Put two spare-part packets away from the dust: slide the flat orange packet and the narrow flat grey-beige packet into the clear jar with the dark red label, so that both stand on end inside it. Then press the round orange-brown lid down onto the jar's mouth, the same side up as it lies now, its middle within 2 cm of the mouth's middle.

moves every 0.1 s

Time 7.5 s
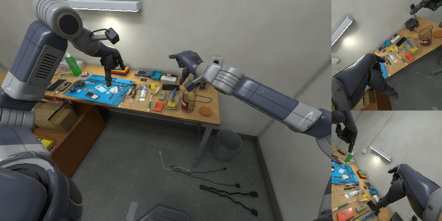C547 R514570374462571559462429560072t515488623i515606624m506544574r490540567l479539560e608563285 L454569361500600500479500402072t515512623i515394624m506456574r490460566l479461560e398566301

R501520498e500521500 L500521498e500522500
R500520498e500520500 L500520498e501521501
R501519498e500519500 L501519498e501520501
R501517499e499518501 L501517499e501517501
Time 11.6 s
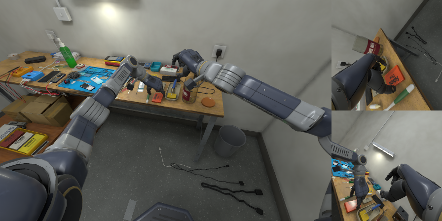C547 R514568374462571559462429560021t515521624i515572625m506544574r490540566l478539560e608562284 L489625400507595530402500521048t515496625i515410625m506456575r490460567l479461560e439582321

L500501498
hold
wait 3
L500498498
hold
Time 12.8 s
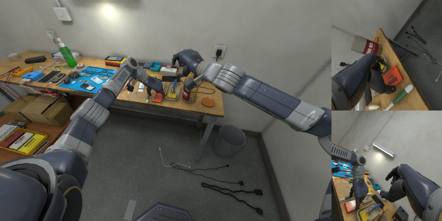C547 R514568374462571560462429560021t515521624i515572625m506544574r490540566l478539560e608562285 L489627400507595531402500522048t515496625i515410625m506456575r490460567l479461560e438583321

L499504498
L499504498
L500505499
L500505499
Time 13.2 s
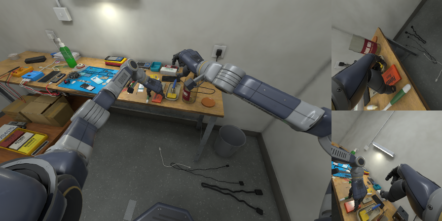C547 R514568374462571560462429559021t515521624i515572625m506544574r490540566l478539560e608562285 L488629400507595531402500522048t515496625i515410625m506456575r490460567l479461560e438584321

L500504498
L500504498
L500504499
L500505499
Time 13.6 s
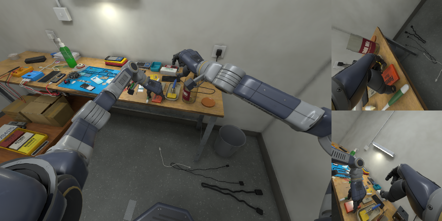C547 R514568374462571560462429559021t515521624i515572625m506544574r490540566l478539560e608562285 L488631400507595531402500522048t515496625i515410625m506456575r490460567l479461560e439585320

L500504499
L501504498
L501504498
L500503498
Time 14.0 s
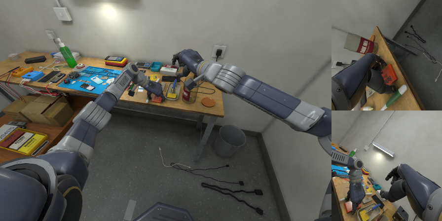C547 R514568374462571560462429560021t515521624i515572625m506544574r490540566l478539560e608562285 L488634400507595531402500522048t515496625i515410625m506456575r490460567l479461560e439586320

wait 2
L500500499
Li500502500
Lt500496500i500506500
hold
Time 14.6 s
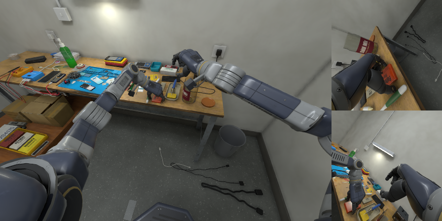C547 R514568374462571560462429559021t515521624i515572625m506544574r490540566l478539560e608562285 L488634400507595531402500522045t515495625i515413625m506456575r490460567l479461560e439586320

Li500506500
Lt500496500i500506500
Lt500496500i500506500
Li500506500
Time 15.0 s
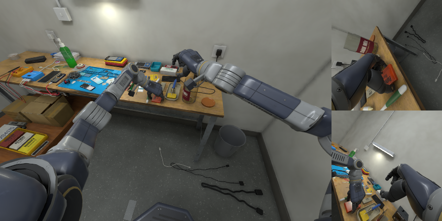C547 R514568374462571560462429559021t515521624i515572625m506544574r490540566l478539560e608562285 L488634400507595531402500522039t514492624i515419625m506456575r490460567l479461560e439586320

Lt500496500i500505500
Li501505500
Lt501498500i501503500m500500499r500500499
Lt501491499i501510499m500500497r500500497l500500498
Lt502484499i502516498
Lt501483499i502517498m500500497r500500497l501500497
L500491499t501482498i502519497m500500497r500500497
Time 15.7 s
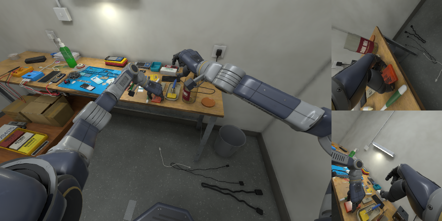C547 R514568374462571560462429559021t515521624i515572625m506544574r490540566l478539560e608562285 L488634400507595531402500522035t515489624i515422625m506456572r490460564l479460557e439586320

L500477499t501481498i502519497m500500497r500500497l501499498e498488504
L501465499497497500500m500500497r500500497l500500498e498480505
L501461499492492499500m500500497r500500497l500500498
L502461499489489498500
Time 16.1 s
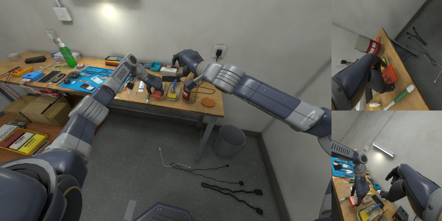C547 R514568374462571560462429559021t515521624i515572625m506544574r490540566l478539560e608562285 L488621400506597526401502516035t514489624i515422625m506456568r490460560l479460554e438580322

L503463498487488498500m500500497r500499497l500499498
L506465496487487498500
L508466493487486498500m500500497l500499498
L510467490487487498500
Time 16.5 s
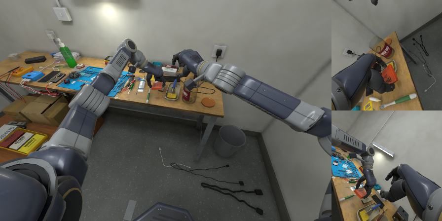C547 R514568374462571559462429560021t515521624i515572625m506544574r490540566l478539560e608562284 L491606398506600507400506496035t514489624i515422625m506456564r490459557l478459552e442571324

L512468489487487497500m500499498r499499499l500499499
L515470487487486497500
L516472485486487498500
L516473485487487498500t502481498r500498499
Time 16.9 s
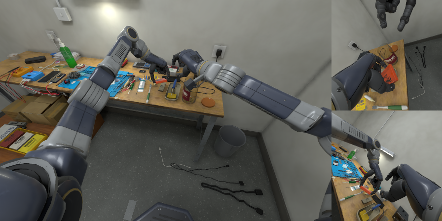C547 R514568374462571559462429560021t515521624i515572625m506544574r490540566l478539560e608562284 L497593393510599488404507474035t514489624i515422625m506455562r490458556l478458551e443566325

L517473485487487498500e502490500
L516473485486487497500e502488501
L516473485486487497500
L513478487489488498500
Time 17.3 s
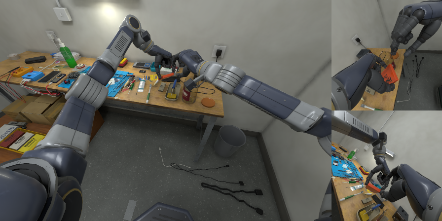C547 R514568374462571560462429559021t515521624i515572625m506544574r490540566l478539560e608562285 L505581386518594471411503455035t515489625i515422625m506455562r490457556l478458551e443562325

L510482490492491499500
L506489493494495499500
L503495496497498499500
hold
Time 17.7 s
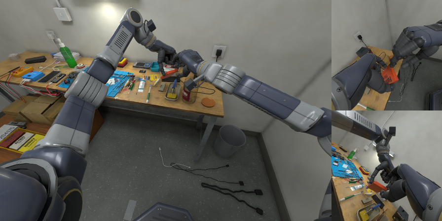C547 R514568374462571559462429559021t515521624i515572625m506544574r490540566l478539560e608562285 L508576383522591464416500446035t515489625i515422625m506455562r490457556l478458551e443561325

hold
hold
hold
R495506504t500505500i500496500
R491512509
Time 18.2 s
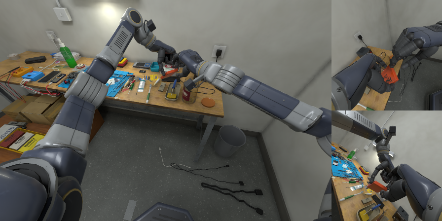C547 R513569375462571560462429559020t515523624i515571625m506544574r490540566l478539560e607563285 L508576383522591464416500446035t515489625i515422625m506455562r490457556l478458551e443561326

R491513509t500505500
R494510508t500504500i500496500
R496505503t500504500
Rt500504500i500496500
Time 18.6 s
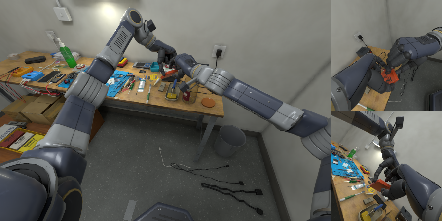C547 R510574378462571559462429560011t515529624i515566625m506544574r490540566l478539560e604567288 L508576383522591464416500446035t515489625i515422625m506455562r490457556l478458551e443561325

R500499498t500504500i500496500
Rt500504500i500496500
Rt500504500i500496500
Rt500504500i501496500
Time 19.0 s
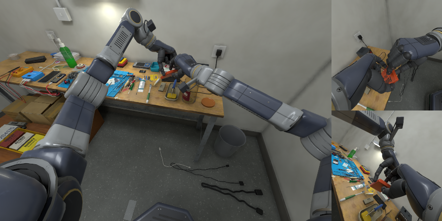C547 R510574378462571560462429559004t515534624i515562625m506544574r490540566l478539560e604568288 L508576383522591464416500446035t515489625i515422625m506455562r490457556l478458551e443561325

Rt500504500i501496500
Rt500504500i501496500
R500499499t500503499i500497499r500500499
Rt501509497i501491497m500500497r500500497l500500498
Rt501516494i502485494l501500497
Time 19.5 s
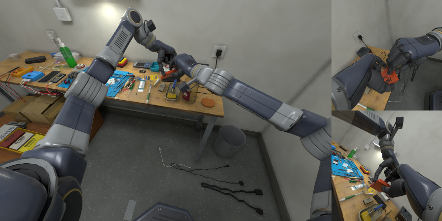C547 R510574379462571559462429560000t515536624i516559625m506544574r490540565l478539559e604567288 L508576383523591464416500446035t515489625i515422625m506455562r490457556l478458551e443561325

Rt501516494i502485494m500500497r500500497
Rt502517494i503484494m500500497r500500497l501501497 Lt500486499i501514498
Rm500500497r500500497 L500500498t500495500i501505500
Rm500500497r500500497l501500498 Lt500501500i500499500
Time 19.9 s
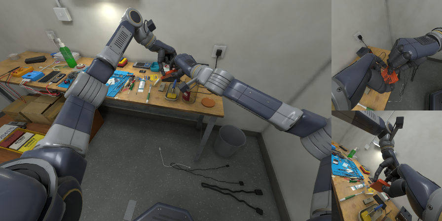C547 R510574379462571560462429560000t515537624i516558625m506544569r490540561l479540555e604567288 L508576383522591464416500446036t515490625i515422625m506455562r490457556l478458551e443561325

Rm500500497r500500497l500500498 Lt500502500i500498500
Lt500503500i500497500
Rt501516494m500500497r500501498l500500498 Lt500504500i500496500
Lt500507500i500490500m500501505r500502504l501502503
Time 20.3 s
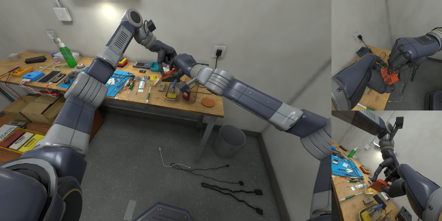C547 R510574379462571559462429560000t515537624i517558625m507544566r490540559l479540553e604567288 L508576383522591464416500446042t515493625i515418625m506455562r490457556l478458551e443561325

Rm500500497r500501498l500501498 Lt500504500i500492500m500501506r500501503l500501503
Lt500501500m500500507r500502506l500502505
Lm500500506r500501504l500501503
R501499499t502516494m500501499r499502499l500501499 L498498499m500500505r500500504l500500503
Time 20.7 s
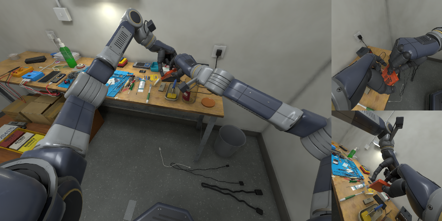C547 R510574379462571559462429560000t515537624i517559625m507544563r490541557l478541551e604567288 L508576383522591464416500446048t515497625i515410625m506456571r490459562l478460556e443561325

R504499501498501500500 L490493504501500500500r500500502l501500502
R507498504496503499500 L482490510502500501500m500500502r500500502
R510497506494505498500 L483496515508502503500r500500502l501500501
R512497507492506497500 L488506517513504505500r500500502l500500501
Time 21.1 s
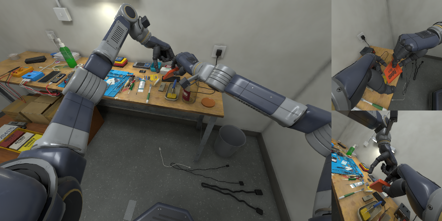C547 R513574380465575557463433565000t515537624i517559625m507545563r490543556l478542551e604562288 L502574388520593469415501448048t515497625i515410625m506456574r490459564l479460558e444557325

R513497508492506497500 L493513519516505507500
R514497509492507497500 L496517519517505507500r500501501l500501501
R514498509491507497500e493476502 L497519518517505507500
R514497508492506497500 L497519518516505506500
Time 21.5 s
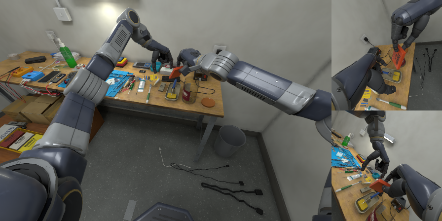C547 R519573385474583549468444577000t515537624i517559625m507545563r490543556l478542551e602551289 L499581398508599492411504455048t515497625i515410625m506456574r490460566l478461560e444559325

R513497508492506497500 L497518518516505506500
R513499508492507497500 L498519518517504506500
R514500509492507497500t503516494 L498519518517504506500
R514501509492507496500 L498520518516505506500e497511498
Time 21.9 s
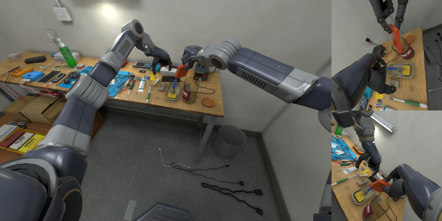C547 R526573389483590541474456586000t515537624i517559625m507545563r490543556l478542551e598546290 L497590407499599516407505463048t515497625i515410625m506456574r490460566l478461560e443564325

R513501509492506497500 L498520517516505507500
R513501508492506497500 L498519517516505507500
R514502508491507497500 L498520518517505506500
R513502509491507497500 L498520518517505506500
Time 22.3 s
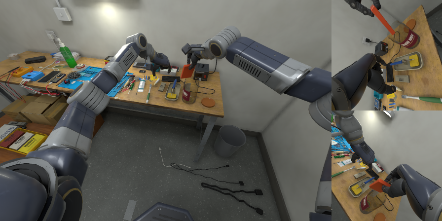C547 R532575393491595530481469593000t516537624i517559625m507545563r490543556l478542551e593544293 L496599417492591540404504471048t515497625i515410625m506456574r490460566l478461560e441570325

R513502509492507497500 L497520518516505506500
R513502508493506497500 L497519518516504506500
R511502506494505497500 L498516514513503505500
R507501504495504498500 L499511509509503504500
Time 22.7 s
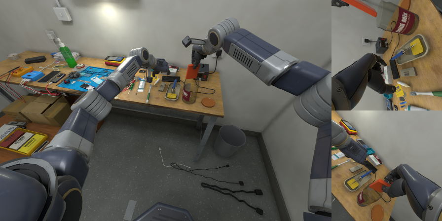C547 R537576396497598519488481597000t516537624i517559625m507545563r490543556l478542551e586543296 L495607426487579560402500478048t515497625i515410625m506456574r490460566l478461560e442576323

R504500501 L499505504505502502500
hold
hold
hold
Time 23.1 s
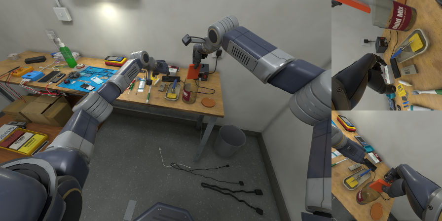C547 R538576397498599517490483598000t516537624i517559625m507545563r490543556l478542551e585543297 L494609427487576563402500480048t515497625i515410625m506456574r490460566l478461560e442578323

R501503499503503499500e501499499 L501504498t500497500i500504500
R501508498505505499500 L501510498t500489500i500512500
R500513499504504500500 L500514498i500512500
R500519501 L500516498t500491500i500505500
